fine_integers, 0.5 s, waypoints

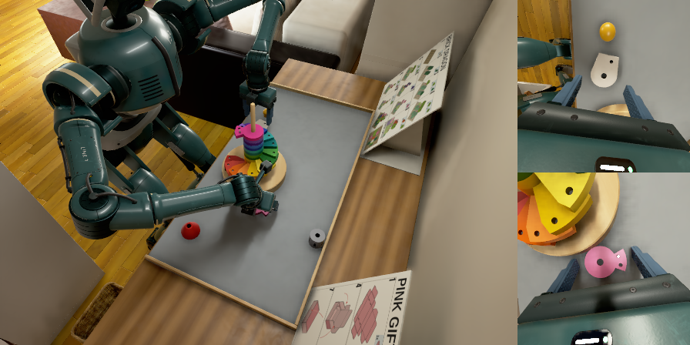R 480 -129 771, -6 46 -88, 99 13 0, 95. L 341 162 809, 0 0 -100, 99 -10 0, 76. Base. Camera 714 -606 1564, -27 57 -78, 90 43 -1
47957,-12948,77117,-18066,-20584,-4470,9455,34071,16151,80913,-23272,-21045,32,7602,0,0,0

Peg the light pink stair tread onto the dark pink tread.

47945,-12945,76382,-18064,-20625,-4604,5455,34061,16158,80918,-23272,-21048,32,7602,0,4,-3
